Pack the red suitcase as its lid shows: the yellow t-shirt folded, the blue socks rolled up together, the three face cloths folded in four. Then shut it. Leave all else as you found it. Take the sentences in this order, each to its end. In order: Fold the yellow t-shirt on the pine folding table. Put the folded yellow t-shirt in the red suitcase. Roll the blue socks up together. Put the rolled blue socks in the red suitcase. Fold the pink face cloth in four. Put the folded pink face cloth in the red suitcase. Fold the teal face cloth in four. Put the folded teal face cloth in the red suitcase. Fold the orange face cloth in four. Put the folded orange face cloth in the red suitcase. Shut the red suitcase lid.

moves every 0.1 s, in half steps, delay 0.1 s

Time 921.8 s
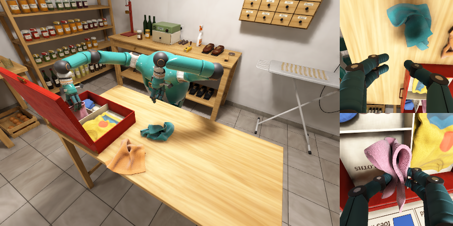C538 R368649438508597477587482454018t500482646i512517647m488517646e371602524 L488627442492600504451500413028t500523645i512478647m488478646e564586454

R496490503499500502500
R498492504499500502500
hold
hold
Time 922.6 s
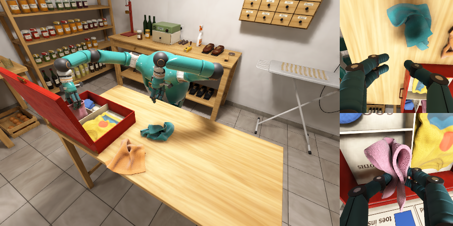C538 R367646439507597476587483454018t500482646i512517647m488517646e371601526 L488627442492600504451500413028t500523645i512478647m488478646e564586454

hold
hold
hold
hold
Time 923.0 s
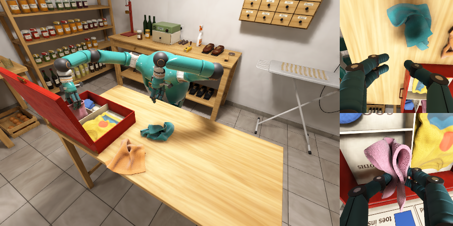C538 R367647439507597476587483454018t500482646i512517647m488517646e371601526 L488627442492600504451500413028t500523645i512478647m488478646e564586454

hold
hold
R498496499501502503500t500502499i500498499m500498500
R496492500503502504500t500507497i500495498m500495498
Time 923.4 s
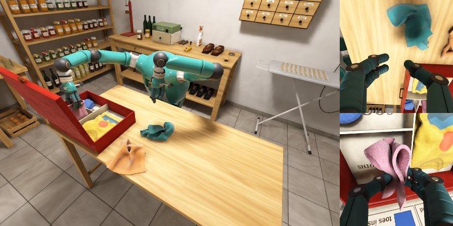C538 R367647439507597476587483454018t500482646i512517647m488517646e371601526 L488627442492600504451500413028t500523645i512478647m488478646e564586454

R497490501504502506500t500512495i500491497m500491497
R497490501504502506500t500515494i500489496m500489496
R497492501504502506500
R496494500505504504500
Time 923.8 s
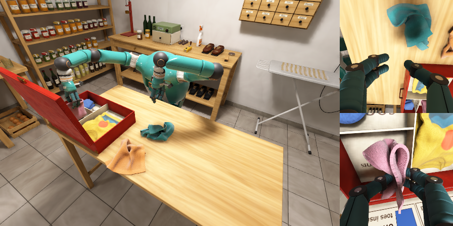C538 R366645439503598478587487452010t500486644i512513645m488513645e372600524 L488627442492600504451500413028t500523645i512478647m488478646e564586454

R498496499503502504500
hold
hold
hold
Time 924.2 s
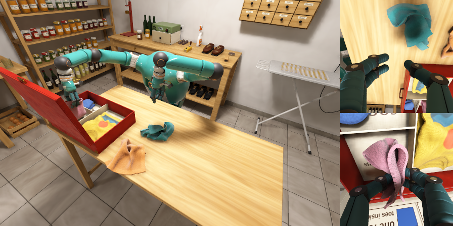C538 R366644439500598480587490451009t500486644i512513645m488512645e374599523 L488627442492600504451500413028t500523645i512478647m488478646e564586454

hold
R496498503502502501500
R491494505503502504500
R489494506504502506500
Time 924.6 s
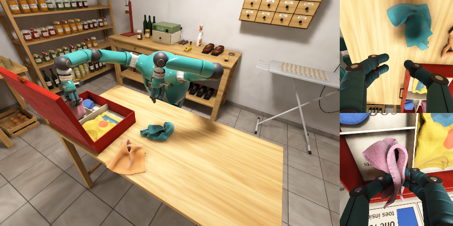C538 R365644439500598481587491451009t500486644i512513645m488512645e374599523 L488627442492600504451500413028t500523645i512478647m488478646e564586454

R488494508505502509500
R486494507505502509500
R485494508506502507500
R483494508507502508500
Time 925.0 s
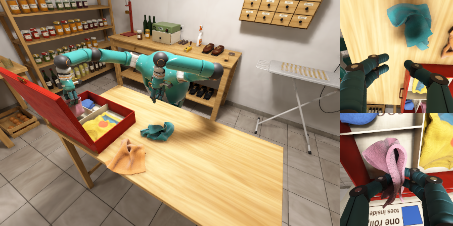C538 R362642440494598484586497449009t500486645i512512645m488512645e375598523 L488627442492600504451500413028t500523645i512478647m488478646e564586454

R481494507507502510500
R482496509505504509500i500492498
R482498511505504509500
R480498510505502509500
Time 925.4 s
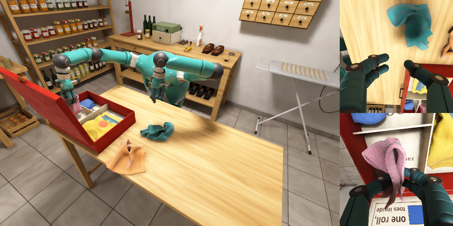C538 R358641443487599489585505447009t500485645i512512645m488512645e376597522 L488627442492600504451500413028t500523645i512478647m488478646e564586454

R481498509507502508500m500492498
R478500510507502508500
R477502511506502507500t500514494
R474502512506504507500
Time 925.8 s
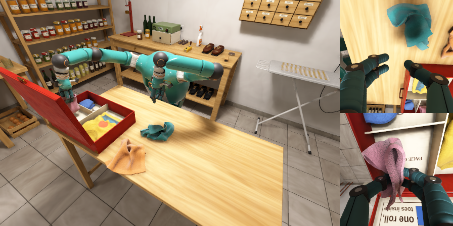C538 R354641445482598493584512447009t500485645i512511645m488511645e377597521 L488627442492600504451500413028t500523645i512478647m488478646e564586454

R472502513506504507500
R474502514507502510500
R474502514507502510500
R475502511506502507500i500492498
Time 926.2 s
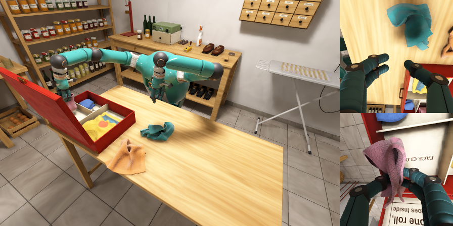C538 R348641448477597497582518446009t500485645i512511645m488511645e376597521 L488627442492600504451500413028t500523645i512478647m488478646e564586454

R479504508506502507500
R484510506506502507500i500492497
R487514505505502504500t500515494
R489520504505502503500m500492498e504506495
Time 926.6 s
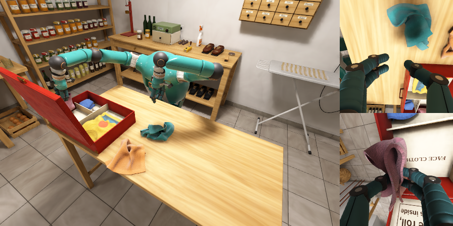C538 R343643450471596502580525445008t500485645i512511645m488511645e377599520 L488627442492600504451500413028t500523645i512478647m488478646e564586454

R495526502e500506496
R502526496502500501500i500492497m500492497e500508496
R507526494503500499500m500492497
R512524492504500497500
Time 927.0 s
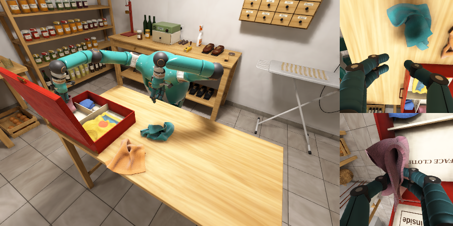C538 R342647450470595504579527445008t500485645i512511645m488510645e377600519 L488627442492600504451500413028t500523645i512478647m488478646e564586454

R515522492
R515520492500500496500
R515520492498500495500
R516520490498500495500
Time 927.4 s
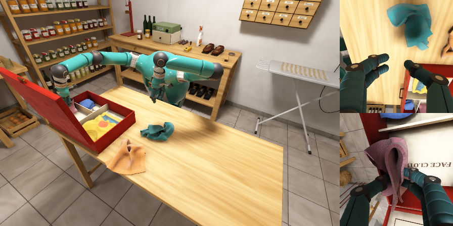C538 R345653448473596506580525446008t500485645i512511645m488510645e378603517 L488627442492600504451500413028t500523645i512478647m488478646e564586454

R516520490498498495500
R516520490498498495500
R516520490499500493500
R516520490497500492500
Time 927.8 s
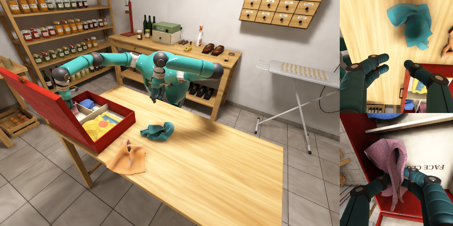C538 R349657446477597504581522446008t500485645i512511645m488510645e379605516 L488627442492600504451500413028t500523645i512478647m488478646e564586454

R516518490497500492500
R513518491497500492500t500515493
R516518490497498492500i500491497
R517518488497498492500
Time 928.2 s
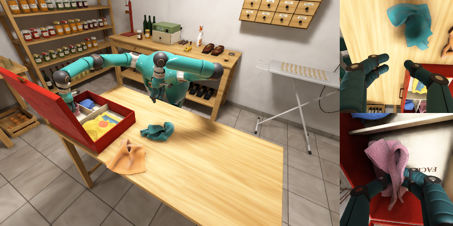C538 R352661444482598503582516446008t500486645i512511645m488511645e379607515 L488627442492600504451500413028t500523645i512478647m488478646e564586454

R518516489495498491500
R518516489495500491500
R516514490495500491500
R514512489497500492500
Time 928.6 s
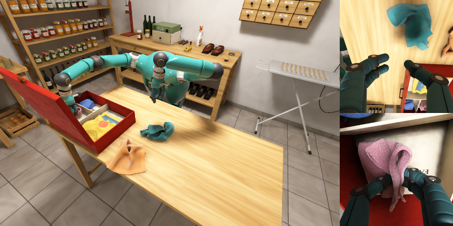C538 R356665441489599499584509446008t500486645i512512646m488511645e379610514 L488627442492600504451500413028t500523645i512478647m488478646e564586454

R510508493498500495500
R506504496
hold
hold
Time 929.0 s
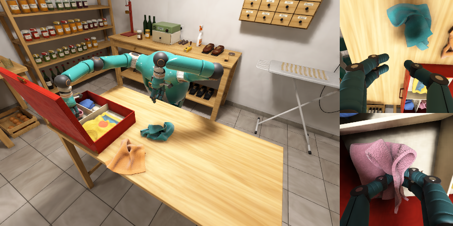C538 R358666440492600498584505446008t500486645i512512646m488511646e379611514 L488627442492600504451500413028t500523645i512478647m488478646e564586454

hold
R500500500499498497500t500511495i500493497m500494497
R503498499496498494500t500499499i500505500m500505500
R503498499497500492500t500484500i500518501m500518501
R501498498497500492500t500479501i500521501m500521501
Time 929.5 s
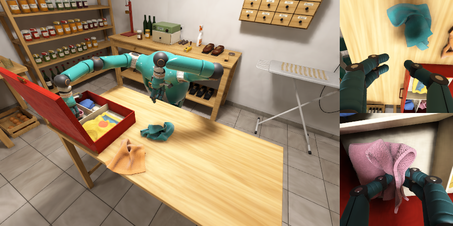C538 R359666440495600496585502447014t500484645i512515646m488515646e379611514 L488627442492600504451500413028t500523645i512478647m488478646e564586454

R503500499496498494500t500481500i500517500m500518500
R503498499496498494500t500491500i500509500m500509500
R503498499496500494500i500503500m500503500
R503500499496500494500
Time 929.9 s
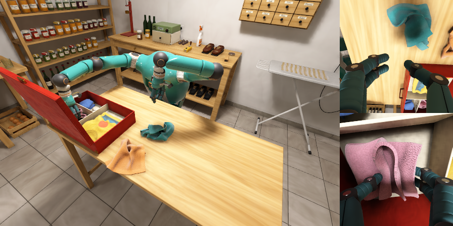C538 R359666439501600494585496447053t500464645i512534647m488534647e377612515 L488627442492600504451500413028t500523645i512478647m488478646e564586454

R503500499494498493500
R501498498494498493500
R501498498497500492500
R503498499497500492500
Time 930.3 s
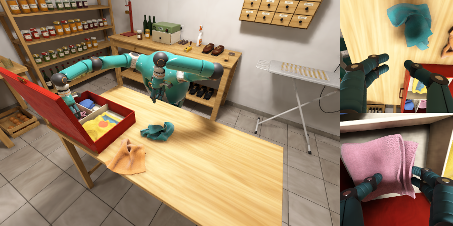C538 R360666439505599490585491448053t500464645i512534647m488534647e376612517 L488627442492600504451500413028t500523645i512478647m488478646e564586454

R504498497496498494500
R503498499496498494500
R503498499496498494500
R501500498496500494500
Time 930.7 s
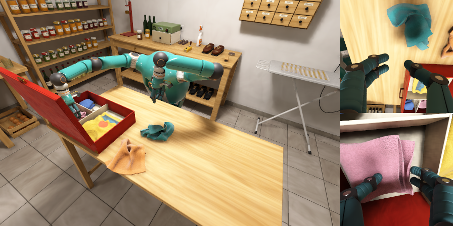C538 R360665439510599488585485449053t500464645i512534647m488534647e375613517 L488627442492600504451500413028t500523645i512478647m488478646e564586454

R501500498
hold
hold
hold
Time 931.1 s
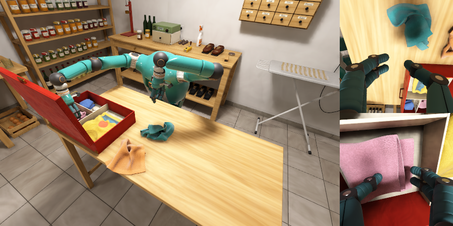C538 R361665438512598487584483449053t500464645i512534647m488534647e375613517 L488627442492600504451500413028t500523645i512478647m488478646e564586454

hold
R499494502499498502500
R496486503500498504500e498484504
R494480504501500507500e502482501
R494480504503500508500e506482501
R493482506502498510500
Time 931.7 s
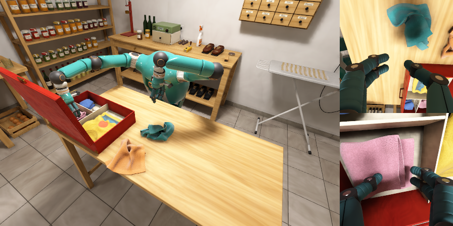C538 R360662439510599487585485450053t500464645i512534647m488534647e375611518 L488627442492600504451500413028t500523645i512478647m488478646e564586454

R493480506502498510500
R490484507502498510500
R489484506502500510500
R486486507502500510500
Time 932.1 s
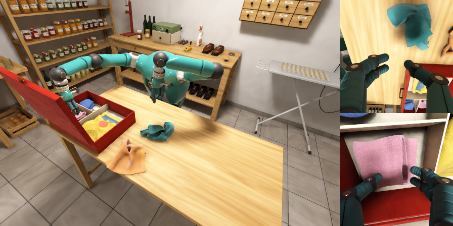C538 R358659440503599489587492451053t500464645i512534647m488534647e375608519 L488627442492600504451500413028t500523645i512478647m488478646e564586454

R486486507502500510500
R488490508503498508500
R490494507502500505500
R494498504501500503500
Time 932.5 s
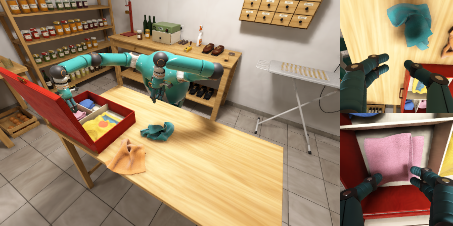C538 R355656442496599490587499451053t500464645i512534647m488534647e375605519 L488627442492600504451500413028t500523645i512478647m488478646e564586454

hold
hold
hold
Rt500516501i500520500m500519500
Rt500521498i500517501m500516501
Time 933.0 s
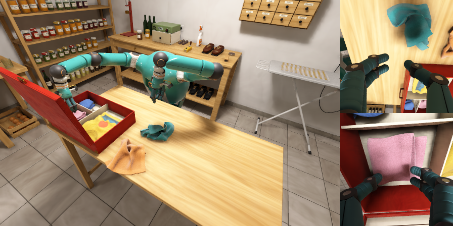C538 R354656442495599491587500451053t500464645i512534647m488534647e375605520 L488627442492600504451500413028t500523645i512478647m488478646e564586454

Rt500528489i500514500m500514500
Rt500528486i500509501m500509501
Rt500525485i500508501m500507501
Rt500519487i500507500m500507500
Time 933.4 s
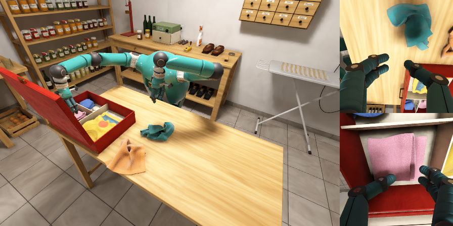C538 R354656442495599491587500451038t500499635i512554648m488554648e375605520 L488627442492600504451500413028t500523645i512478647m488478646e564586454

Rt500516488i500507500m500507500
Rt500514489i500507500m500507500
Rt500511492i500507500m500506500
Ri500507499m500506500
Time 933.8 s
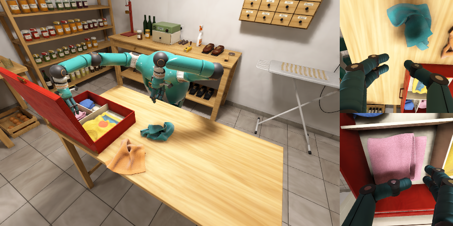C538 R354656442495599491587500451027t500518622i512563648m488562648e375605520 L488627442492600504451500413028t500523645i512478647m488478646e564586454

Rt500503497i500507499m500506500
Rt500501496i500507499m500506499
R500502500i500505499m500506499
R498510499t500500496
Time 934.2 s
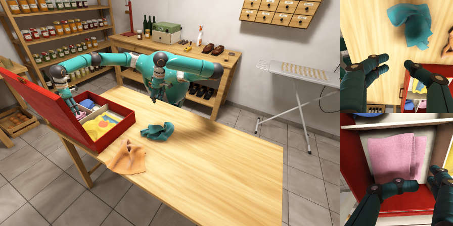C538 R354656442495599491587500451029t500524615i512572647m488569648e375605520 L488627442492600504451500413028t500523645i512478647m488478646e564586454

R498520499501500498500t500499497m500503499
R499530497504500497500t500500497
R499536497
R500540496504500500500t500501501
